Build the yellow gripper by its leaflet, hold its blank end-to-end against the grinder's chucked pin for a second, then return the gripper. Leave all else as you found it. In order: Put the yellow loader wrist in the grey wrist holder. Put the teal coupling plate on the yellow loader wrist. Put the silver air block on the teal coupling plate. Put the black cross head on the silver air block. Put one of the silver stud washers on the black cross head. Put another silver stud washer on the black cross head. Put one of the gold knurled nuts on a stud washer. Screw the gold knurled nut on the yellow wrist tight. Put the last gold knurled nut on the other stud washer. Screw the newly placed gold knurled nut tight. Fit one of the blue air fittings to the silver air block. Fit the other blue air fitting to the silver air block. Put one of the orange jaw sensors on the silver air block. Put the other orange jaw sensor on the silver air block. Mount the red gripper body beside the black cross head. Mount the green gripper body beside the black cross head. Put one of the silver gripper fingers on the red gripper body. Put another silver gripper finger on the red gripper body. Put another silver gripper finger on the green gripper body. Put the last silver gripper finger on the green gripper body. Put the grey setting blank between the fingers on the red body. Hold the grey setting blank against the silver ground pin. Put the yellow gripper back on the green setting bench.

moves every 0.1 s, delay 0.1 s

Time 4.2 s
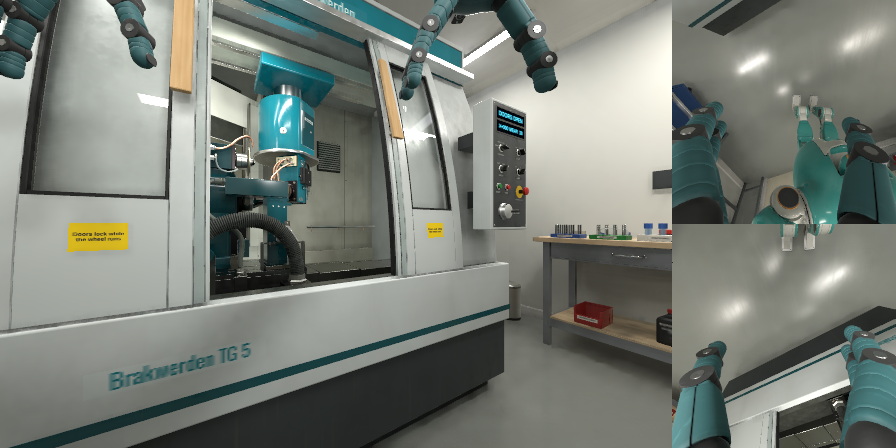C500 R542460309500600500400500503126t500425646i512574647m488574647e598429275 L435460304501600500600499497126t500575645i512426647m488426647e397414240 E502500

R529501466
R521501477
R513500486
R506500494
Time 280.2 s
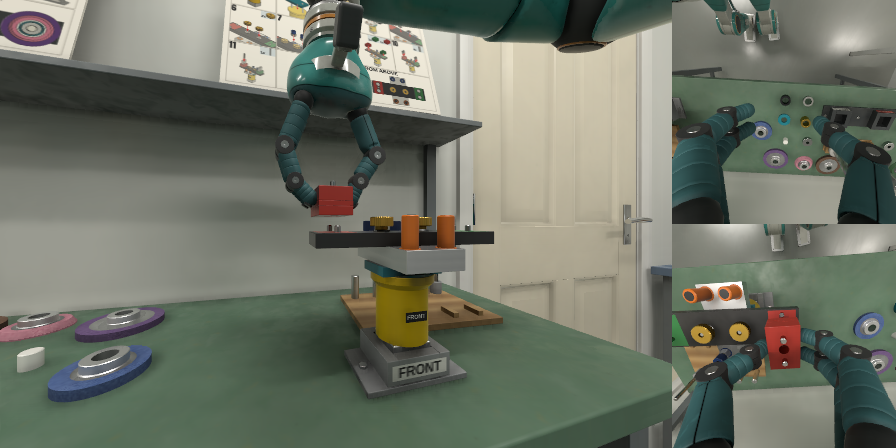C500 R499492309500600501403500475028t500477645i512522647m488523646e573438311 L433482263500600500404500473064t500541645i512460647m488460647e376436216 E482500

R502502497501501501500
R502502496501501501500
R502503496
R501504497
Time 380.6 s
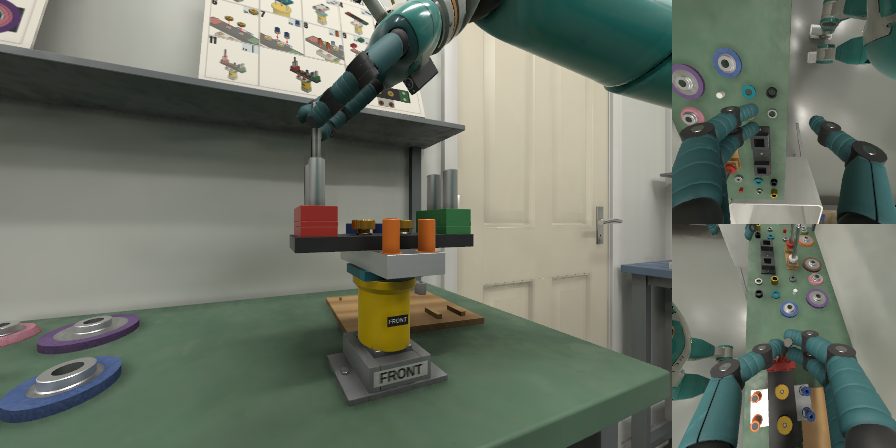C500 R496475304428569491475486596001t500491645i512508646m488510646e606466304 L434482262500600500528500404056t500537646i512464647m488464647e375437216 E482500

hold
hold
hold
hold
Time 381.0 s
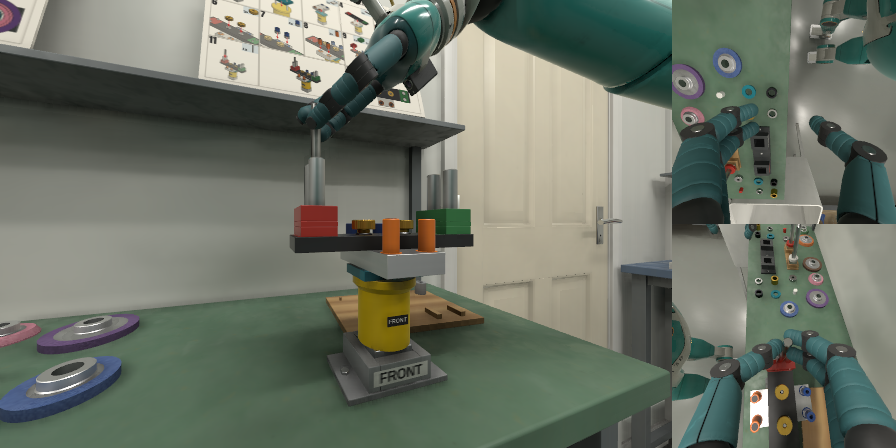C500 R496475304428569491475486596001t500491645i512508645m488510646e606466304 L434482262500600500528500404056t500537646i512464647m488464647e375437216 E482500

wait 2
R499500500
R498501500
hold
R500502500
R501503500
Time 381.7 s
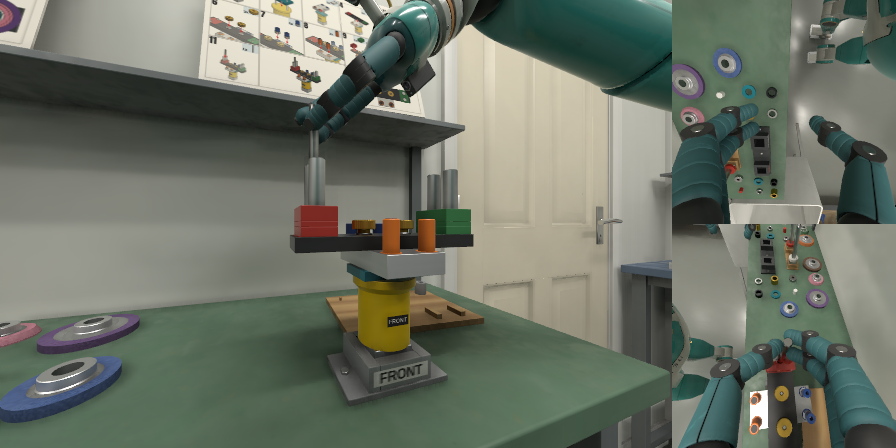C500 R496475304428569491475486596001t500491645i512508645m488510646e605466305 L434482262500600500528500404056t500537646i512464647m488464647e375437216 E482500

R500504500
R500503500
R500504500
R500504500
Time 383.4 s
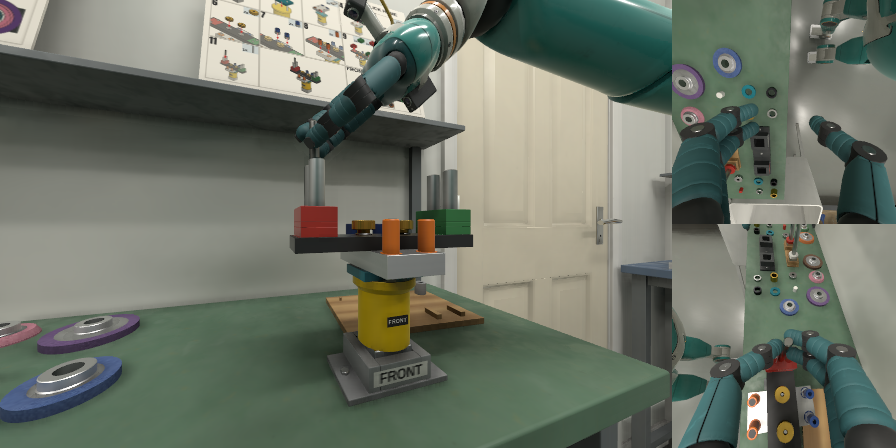C500 R496479304428569492475485596001t500491645i512508645m488510646e607467304 L434482262500600500528500404056t500537646i512464647m488464647e375437216 E482500

hold
R500500500
hold
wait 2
R500498500
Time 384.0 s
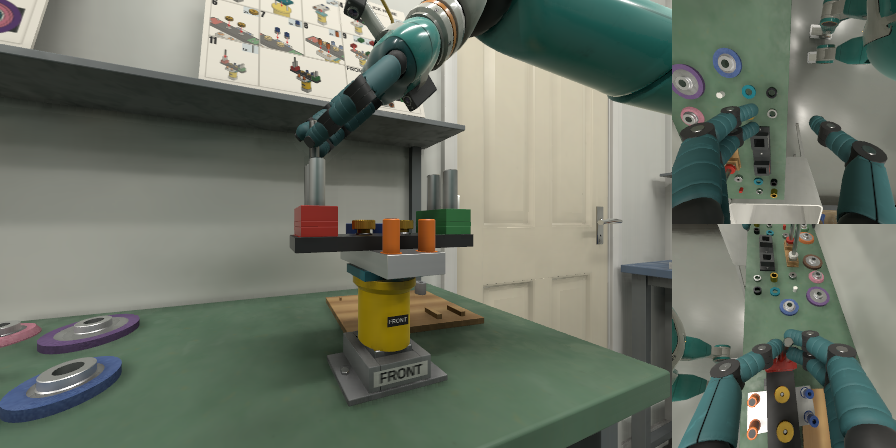C500 R496479304428569492475485596001t500491645i512508645m488510646e607467304 L434482262500600500528500404056t500537646i512464647m488464647e375437216 E482500

R500497500
hold
R500498500500500500500
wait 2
Rt500505498i500497499m500493497
R500499499t500501500i500499500m500499500
Rt500499500i500502500m500502500
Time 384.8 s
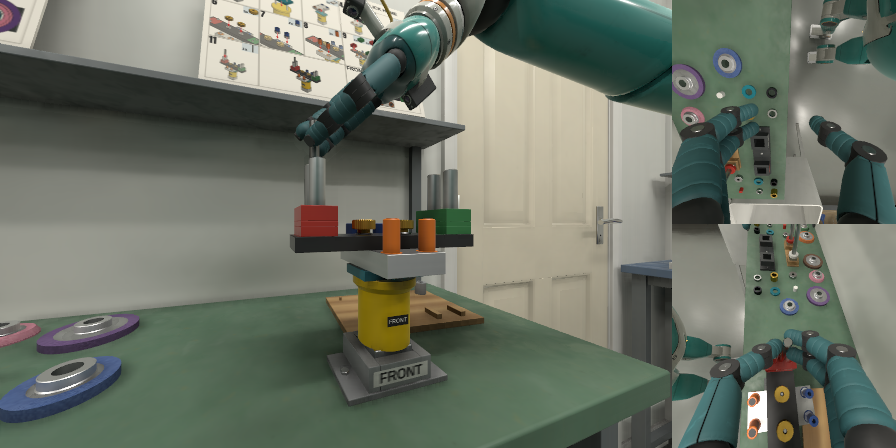C500 R496479304428569492475485596002t500490645i512508646m488510646e606467304 L434482262500600500528500404056t500537646i512464647m488464647e375437216 E482500

Rt500497500i500503500m500503500
Rt500496499i500504499m500503499
Rt500492500i500508500m500508500
R501501500t500484500i500516500m500517500
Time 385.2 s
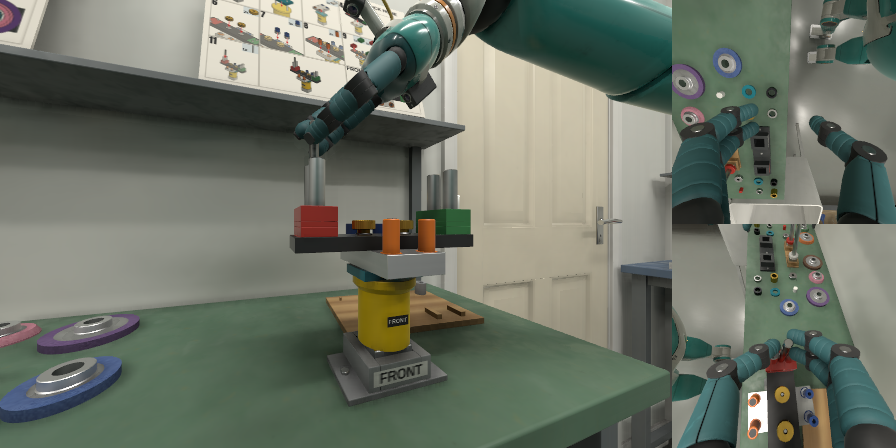C500 R496478304428569492475485596009t500487645i512512646m488513646e606467304 L434482262500600500528500404056t500537646i512464647m488464647e375437216 E482500

Ri500514501m500514501
R502500500m500509500
R504499501t500496500i500505500
R509498501i500502500
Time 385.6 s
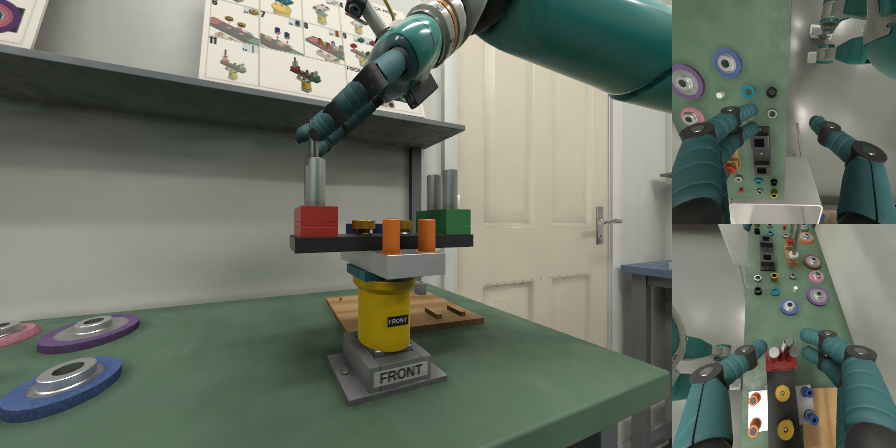C500 R496478304428569492475485596038t500472645i512526646m488528647e607467304 L434482262500600500528500404056t500537646i512464647m488464647e375437216 E482500

R512497502
R514497502
R513497502
R510498501
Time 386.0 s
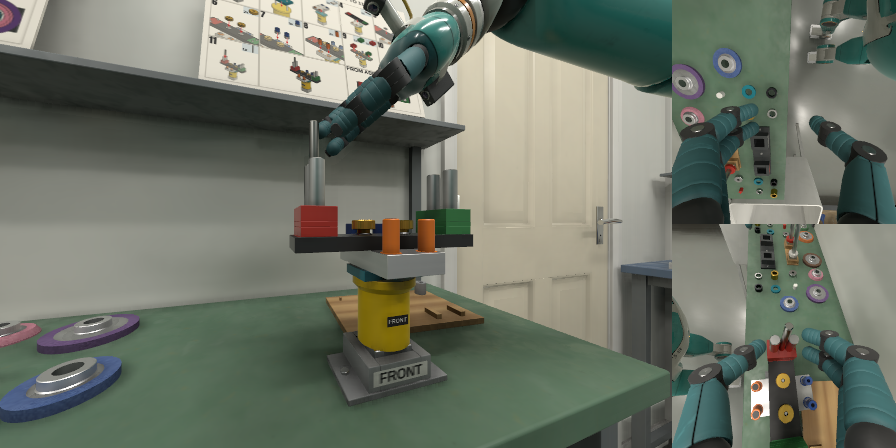C500 R502477305428569492475485596039t500471645i512527646m488528646e612466299 L434482262500600500528500404056t500537646i512464647m488464647e375437216 E482500

R506499501
R503499500
hold
hold
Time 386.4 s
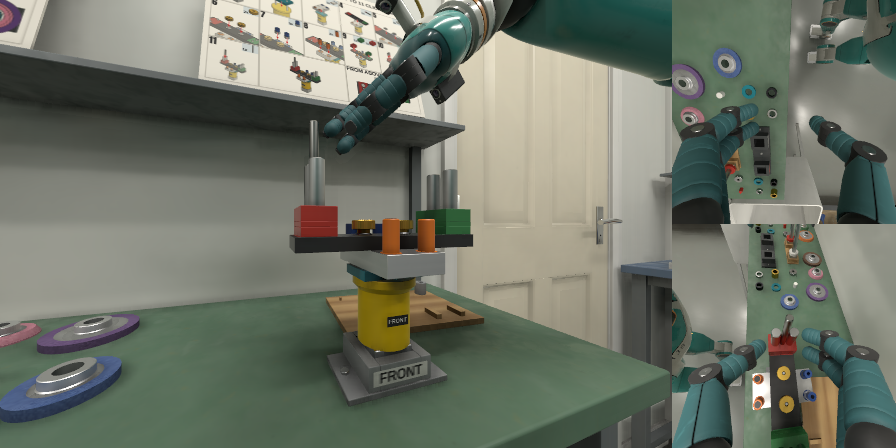C500 R504477305428569492475485596039t500471645i512527646m488528646e614465298 L434482262500600500528500404056t500537646i512464647m488464647e375437216 E482500

hold
B497499500
B489498500
B477495500
B465493500
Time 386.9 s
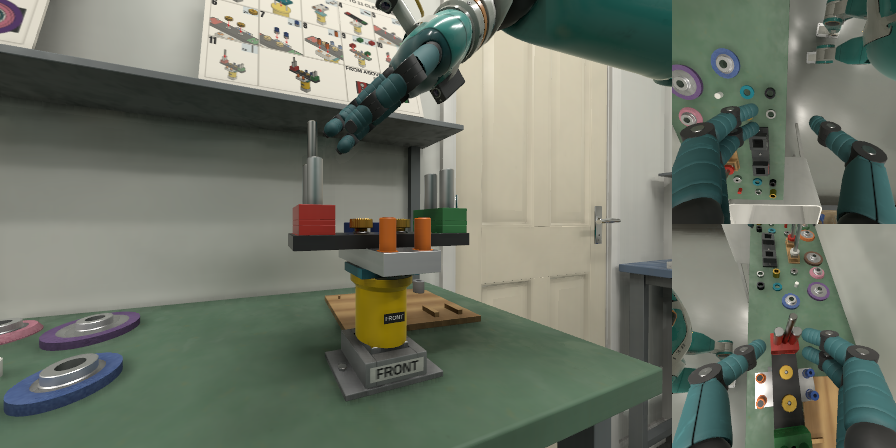C500 R504477305428569491475486596039t500471645i512527646m488528646e613465298 L434482262500600500528500404056t500537646i512464647m488464647e375437217 E482500

B454491500
B446489500
B440487500
B437487500
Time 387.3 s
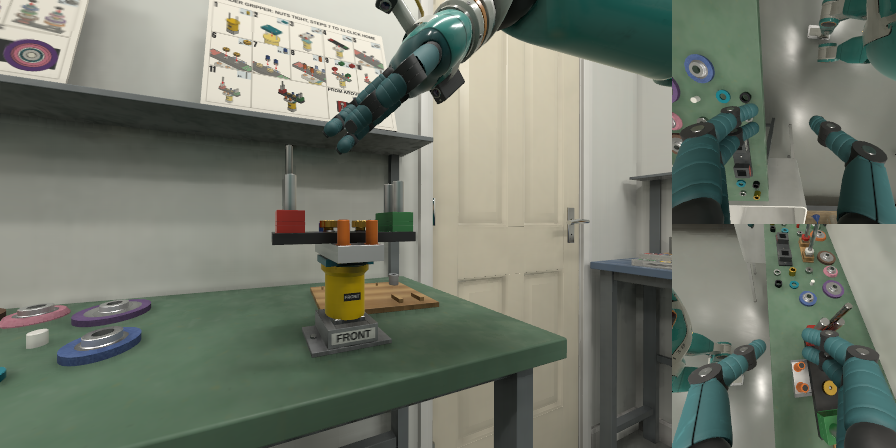C500 R504477305428569491474485596039t500471645i512527646m488528646e612465300 L434482262500600500528500404056t500537646i512464647m488464647e374437219 E482500

B437487500
B439487500
B443488500
B449490500
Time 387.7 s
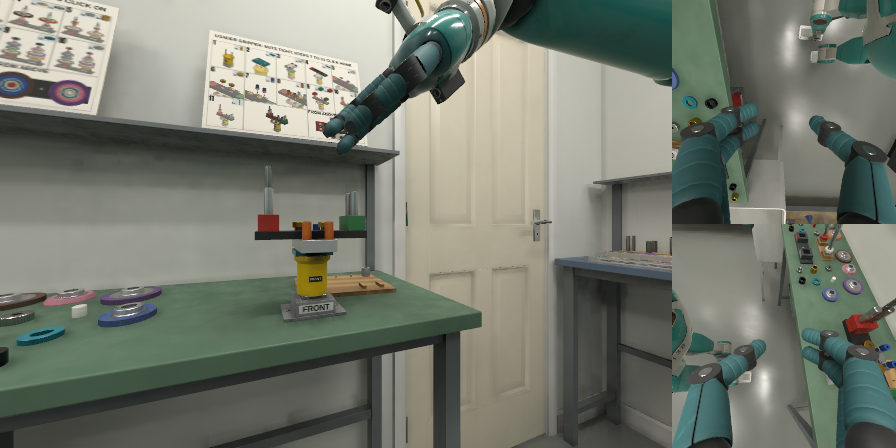C500 R504477305428569492475485596039t500471645i512527646m488528646e613465298 L434482262500600500528500404056t500537646i512464647m488464647e375437217 E482500

B458491500
B468493500
B480496500
hold
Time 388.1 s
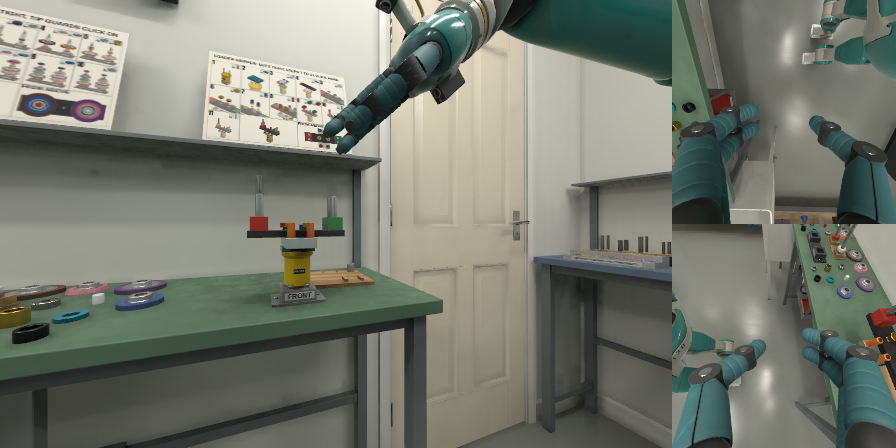C500 R504476305428569492475485596039t500471645i512527646m488528646e613465298 L434482262500600501528501404056t500537646i512464647m488464647e375437217 E482500

hold
hold
hold
hold
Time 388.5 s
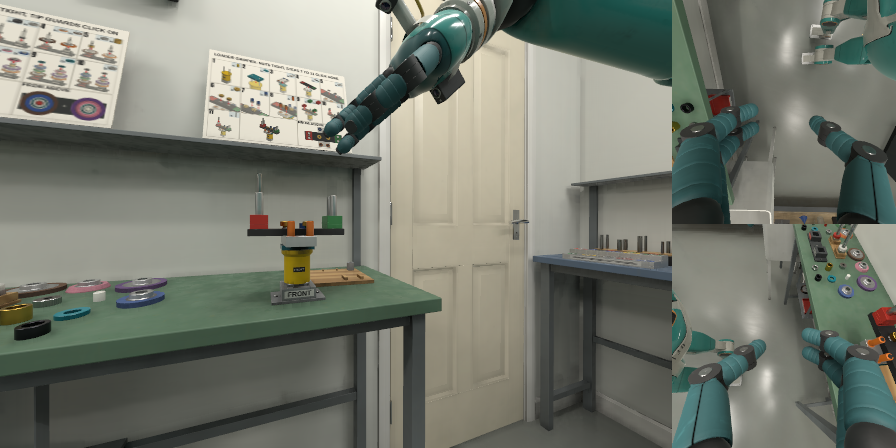C500 R504477305428569491475485596039t500471645i512527646m488528646e614465297 L434482262500600500528500404056t500537646i512464647m488464647e376437216 E482500

hold
hold
hold
R499502502503499498500t500491500i500509500m500509500
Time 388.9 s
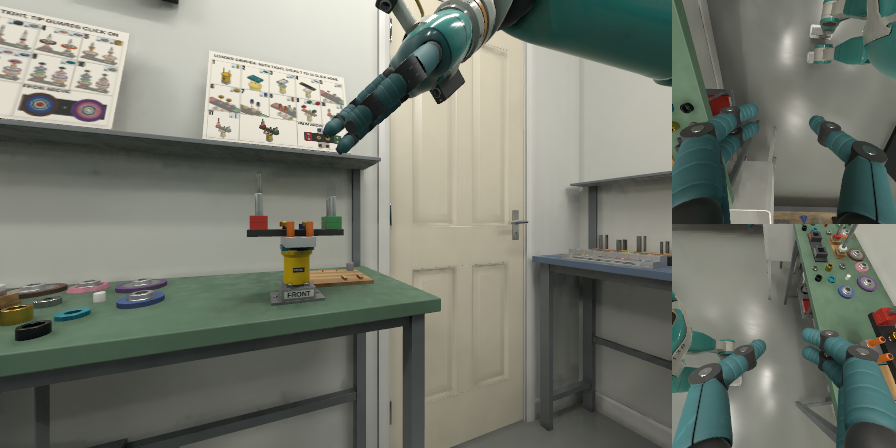C500 R504477305428569492475485596039t500471645i512527646m488528646e614465298 L434482262500600500528500404056t500537646i512464647m488464647e376437216 E482500

R497504505508498495500t500483500i500518500m500517500
R494508510514496491500t500478500i500522500m500521500
R492511515520494488500m500516500
R490514518526493485500i500509500
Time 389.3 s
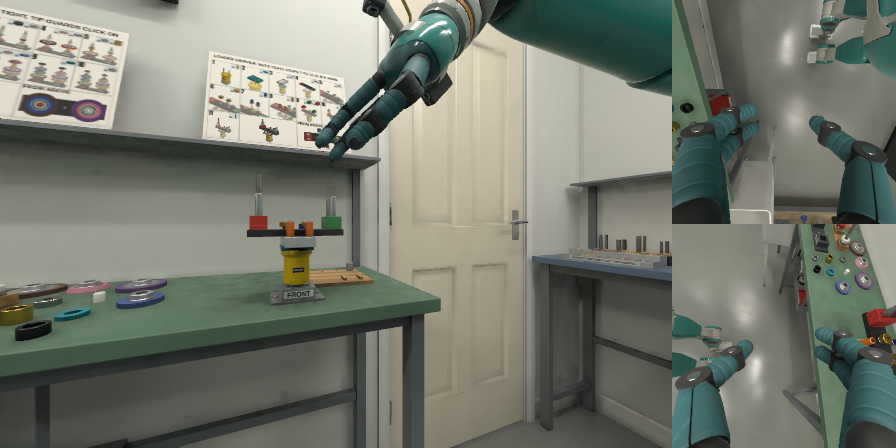C500 R502479308435576500468474591075t500453645i512545647m488545647e609465301 L434482262500600500528500404056t500537646i512464647m488464647e375437216 E482500

R490517520530492482500t500497500
R489518521531492481500
R489519521531492481500
R489520521532492481500
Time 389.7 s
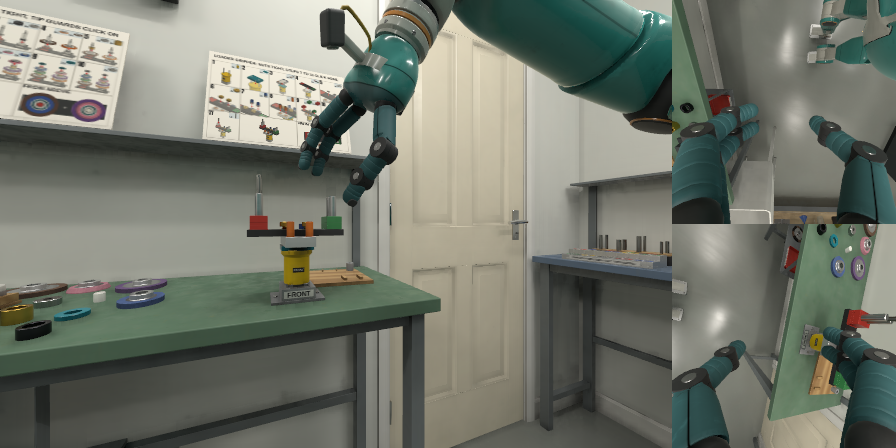C500 R498487318455584528448449568086t500448645i512551647m488551647e596463310 L434482262500600500528500404056t500537646i512464647m488464647e375437216 E482500

R489519521532491481500
R489519521532491481500
R490520522531492481500
R490521522531492481500
